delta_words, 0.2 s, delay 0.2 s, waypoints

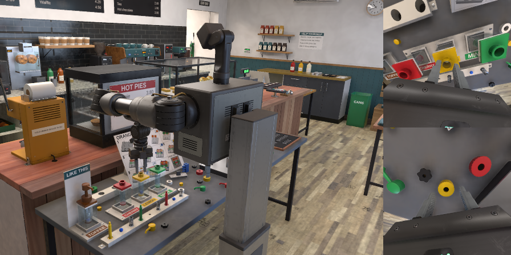R 121 810 1747, 0 100 0, -6 0 100, 58. L -232 683 1483, 0 100 0, 92 0 40, 29. Base. Camera 856, 1 29 96, 100 -3 0

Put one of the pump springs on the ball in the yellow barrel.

R away 1 tipaway 0 L right 30 up 10 near 30 tipaway 0 open 5 B500500500
